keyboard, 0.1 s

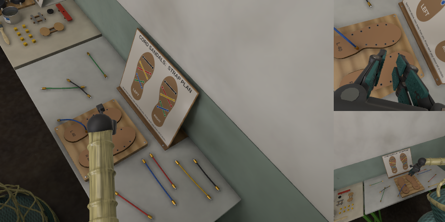R -152 1049 628, 0 86 51, 100 1 -2, 25. Base. Camera 1206, 7 82 57, 100 -8 0

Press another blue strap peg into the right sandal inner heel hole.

> d11 f2 s4 k3 e8 j1
